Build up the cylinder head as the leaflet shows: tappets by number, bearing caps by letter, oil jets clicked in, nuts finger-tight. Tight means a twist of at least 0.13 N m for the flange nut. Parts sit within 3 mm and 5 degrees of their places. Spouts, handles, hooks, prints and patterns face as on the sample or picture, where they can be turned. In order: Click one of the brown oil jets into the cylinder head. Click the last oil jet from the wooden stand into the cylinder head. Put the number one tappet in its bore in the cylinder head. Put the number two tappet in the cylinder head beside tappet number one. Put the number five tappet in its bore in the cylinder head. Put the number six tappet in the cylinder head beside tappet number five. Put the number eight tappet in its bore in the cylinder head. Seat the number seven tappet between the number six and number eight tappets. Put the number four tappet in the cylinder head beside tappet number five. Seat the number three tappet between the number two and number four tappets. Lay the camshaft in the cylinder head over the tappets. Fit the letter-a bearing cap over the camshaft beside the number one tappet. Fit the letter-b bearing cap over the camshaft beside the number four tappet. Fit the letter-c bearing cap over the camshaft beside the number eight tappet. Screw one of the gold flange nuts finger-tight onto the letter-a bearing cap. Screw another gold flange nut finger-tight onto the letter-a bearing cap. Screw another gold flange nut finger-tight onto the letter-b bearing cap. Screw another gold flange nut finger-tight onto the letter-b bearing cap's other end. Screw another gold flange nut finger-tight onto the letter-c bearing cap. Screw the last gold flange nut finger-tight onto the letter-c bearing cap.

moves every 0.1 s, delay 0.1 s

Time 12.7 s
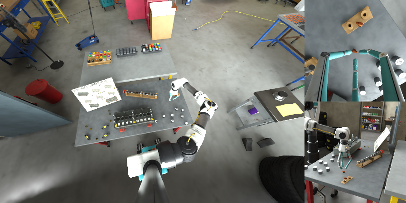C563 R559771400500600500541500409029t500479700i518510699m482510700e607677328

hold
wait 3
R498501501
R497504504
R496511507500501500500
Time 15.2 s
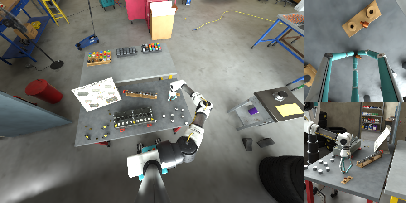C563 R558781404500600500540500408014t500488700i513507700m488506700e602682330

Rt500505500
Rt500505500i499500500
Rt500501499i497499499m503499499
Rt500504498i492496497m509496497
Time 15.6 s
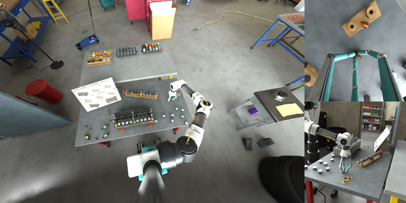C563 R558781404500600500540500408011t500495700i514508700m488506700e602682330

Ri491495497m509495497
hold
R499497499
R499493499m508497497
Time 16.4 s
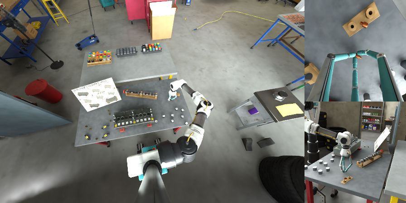C563 R558778403500600500540500408007t500496698i513506699m489505699e603680329

R473453473506502501500
R462451464509503502500
R455453456510504502500
R451455451511504503500
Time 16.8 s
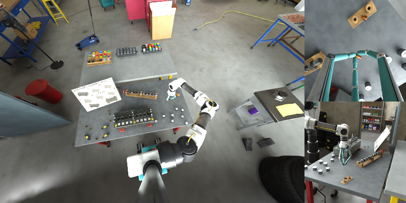C563 R550764397499600507538507408007t500496698i513506699m489505699e609675326

R450456449512504503500
R449457449512504503500e505488498
R449457449512504503500e499488504
R448457450511504504500
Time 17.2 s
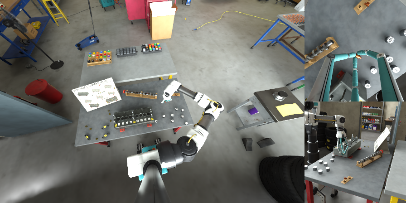C563 R534750382497598521533521408007t500496698i513506699m489505699e613671323

R448457449511504504500
R448459449511504504500
R448461448512504504500
R447468447512504504500
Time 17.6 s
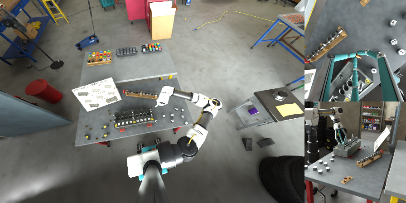C563 R517736366494594535527535410007t500496698i513506699m489505699e608668329

R446475447513504504500
R445489446513504504500e428504540
R445504447512504505500e415496538
R448521449512503505500e406487534
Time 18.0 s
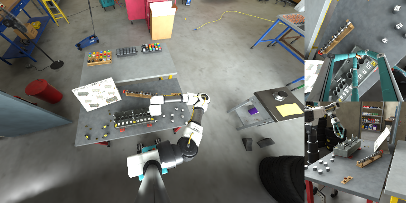C563 R499727350491587548522549416007t500496698i513506699m489505699e589670341

R453534453510503504500e402483527
R462545461509502503500e407486517
R471549470507502502500e417489508
R482547480505501502500e438493501
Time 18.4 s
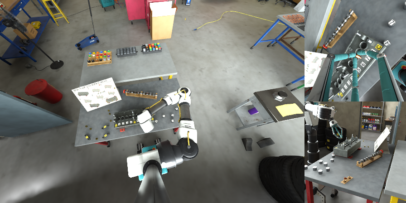C563 R484736336489580559516560422007t500496698i513506699m489505699e556666352

R490540488e458495498
R496530493e476496498
R498520497t500503500i490497497m510497497e486496498
R499510498e495496500
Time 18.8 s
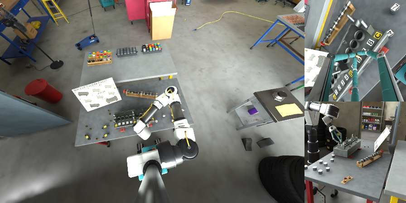C563 R480750331488576563515564425007t500496698i513506699m489505699e539664352

Re499496500
Rt500503499
hold
hold
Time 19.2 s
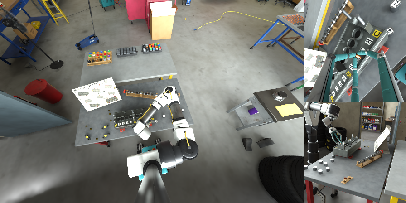C563 R479753331488577563514564425007t500496699i512507699m489505699e537663352

hold
Rt500498499i494498498m506498498
hold
hold
Rt500497500
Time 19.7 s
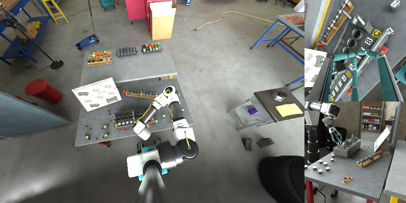C563 R479753331488577563515564424008t500495698i513506699m489505699e536663352

Rt500496500m506499498
Rt500496501i495499499m505500499
hold
hold
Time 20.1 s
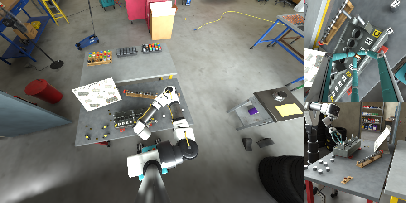C563 R479753331488577563515564424011t500491698i513506699m489505699e536663352

hold
R500501499500501500500e499497500
R500502498e496495500
R500504497e492492500
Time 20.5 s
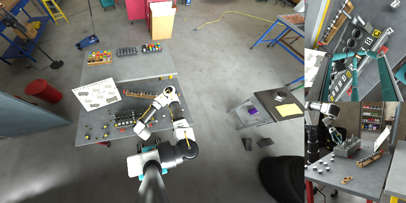C563 R479753331488577563514564424012t500490699i513506699m489505700e536663352

R501503496e492493499
R501501495498500500500e498491500
R501499495495500499500
R500497496489500498500
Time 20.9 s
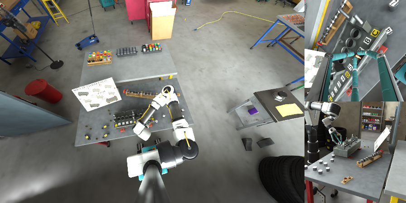C563 R480754330489577563514564424011t500490699i513506699m489504700e533661351

R500496499483500496500
R499495501478500496500e550490503
R499495501476500496500e553493502
R499495501475500496500
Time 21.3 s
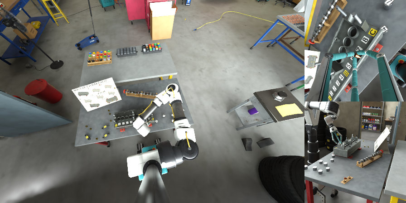C563 R480754329492586550516550415011t500490699i513505699m489504700e542657353

R499496501474500496500
R498497501474500496500
R498499501475500496500t500496501
R498500501478500497500t500497500
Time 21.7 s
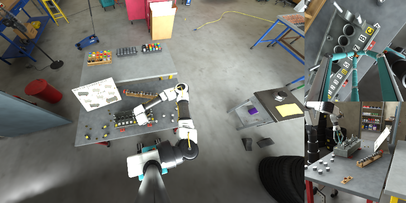C563 R480753328497597523517523404012t500488699i512505699m489504700e556656352

R498501500483500498500t500498499i497499499m503499499
R499500500489500499500t500498499i500499500m501499500
Rm499499500
Ri499500500m502500500
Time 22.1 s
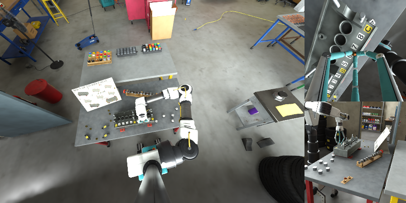C563 R480754327500600501518501402012t500482699i509505698m492504699e562658351

Rt500502500
hold
Rt500502501
hold
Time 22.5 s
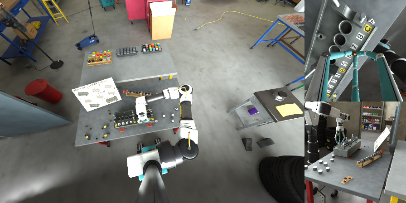C563 R480754327500600500518500402012t500481700i509505699m493504699e562659351

Rt500502500
Rt500501499m500501500
Rt500500499i501500500m499500500
Rt500499499i501501500m499501500
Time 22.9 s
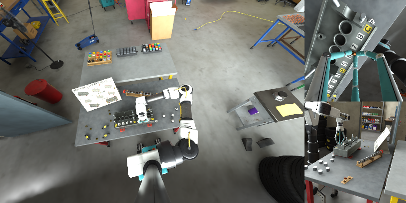C563 R480754327500600500518500402012t500481700i509505699m494504699e562659351

Rm499500500
R499499498
hold
hold
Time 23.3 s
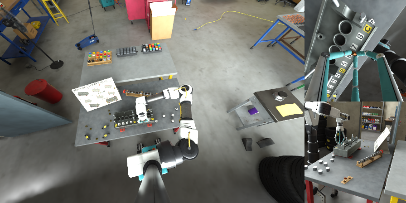C563 R480754327500600500518500402014t500480700i509506699m493505699e562659351

R500498498
hold
R500499498
Rt500501500
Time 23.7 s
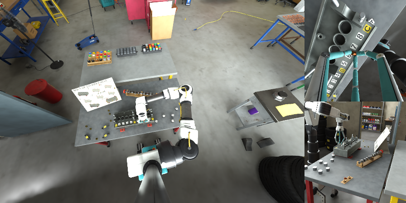C563 R480754326500600500518500402014t500479700i509506699m493505699e562659351

hold
hold
Ri500499501m501499501
Ri498498501m503498501
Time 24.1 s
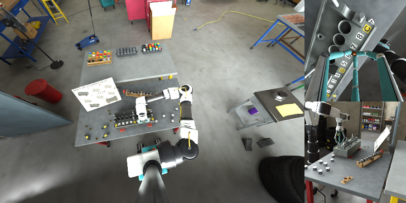C563 R480754326500600500518500402014t500479700i509506699m493505699e562659351

Ri497498501
Rt500501500i496498500m505497500
R499498498i495498500m501499500
R499497499t500502499i498499499m503498499
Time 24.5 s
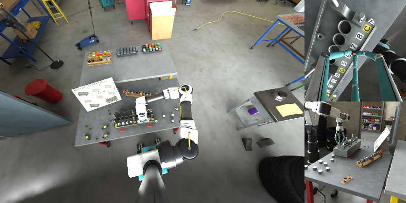C563 R480754326500600500518500402010t500479700i507504700m495503700e562659351

R499491499t500507498i494496497m507496496
R499483500t500508497i492495496m510494495
R498472503t500507498i491496496m510495495
R497464509t500505499i490496496m511496496
